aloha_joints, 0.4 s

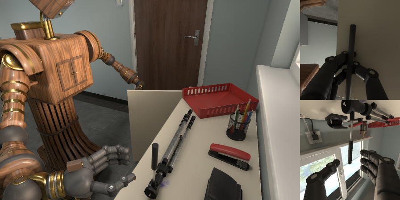R joints 45 38 54 109 -66 -164, 772 -433 533, 73 69 0, -69 73 0, 51, tips 0 -35 145, 23 34 146, 0 34 146, -23 34 146. L joints -32 58 91 -36 69 -29, 338 345 222, 27 -93 -24, 96 28 0, 0, tips 0 -1 141, 23 6 142, 0 -10 148, -23 10 140. Torso joints 572. Camera 975 -704 911, -38 79 -48, 90 43 -1
[-0.563, 1.008, 1.582, -0.625, 1.201, -0.510, 0.00, 0.000, -0.001, 0.141, 0.023, 0.006, 0.142, 0.000, -0.010, 0.148, -0.023, 0.010, 0.140, 0.793, 0.657, 0.949, 1.911, -1.150, -2.861, 0.41, 0.000, -0.035, 0.145, 0.023, 0.034, 0.146, 0.000, 0.034, 0.146, -0.023, 0.034, 0.146, 0.572]

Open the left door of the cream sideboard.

[-0.619, 1.116, 1.347, -0.430, 1.359, -0.679, 0.00, 0.000, -0.019, 0.129, 0.023, 0.011, 0.139, 0.000, 0.012, 0.138, -0.023, 0.011, 0.139, 0.792, 0.658, 0.953, 1.910, -1.149, -2.859, 0.41, 0.000, -0.035, 0.145, 0.023, 0.034, 0.146, 0.000, 0.034, 0.146, -0.023, 0.034, 0.146, 0.572]
